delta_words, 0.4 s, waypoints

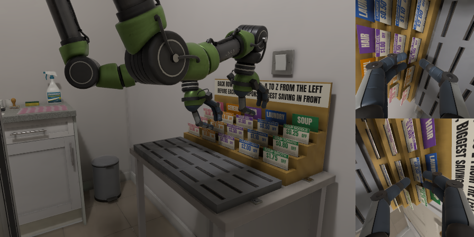R 262 127 792, 46 78 43, 73 -60 31, 25, tips 0 -18 145, 12 25 147, -12 24 146. L 126 186 845, 60 78 20, -62 60 -50, 25, tips 0 18 146, 12 -24 146, -12 -24 146. Base. Camera 305, 0 20 98, 100 1 0

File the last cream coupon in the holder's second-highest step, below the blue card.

R left 76 down 20 near 58 tipaway 0 open 44t500474500i500519500m500519500 L left 74 up 12 away 33 tipaway 0 open 44t500526500i500481500m500481500 B500500500
